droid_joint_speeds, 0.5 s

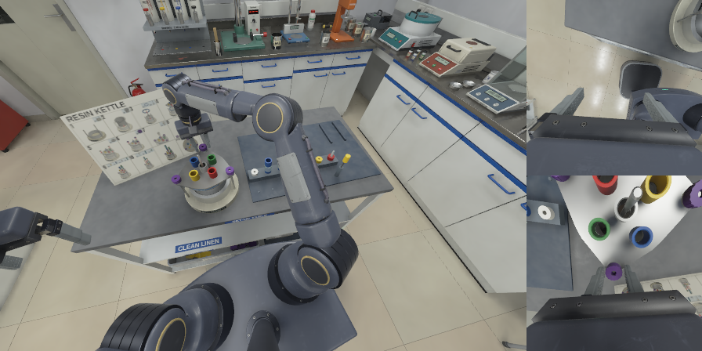R joints -19 57 20 52 -33 86 -147, 575 12 166, 0 0 -100, -7 100 0, 36. L joints -22 -19 -20 106 -26 93 2, 271 341 286, 0 0 -100, 0 -100 0, 110. Torso joints 486. Base. Head -22 55. Camera 39 -26 659, 53 -22 -82, -37 -93 0

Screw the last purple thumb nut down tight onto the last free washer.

[0.00, 0.00, -0.01, 0.00, 0.00, 0.00, 0.03, 1.00, 0.00, 0.00, 0.00, 0.00, 0.00, 0.00, 0.00, 0.00, 0.000, 0.000, 0.000, 0.000, 0.00, 0.00]
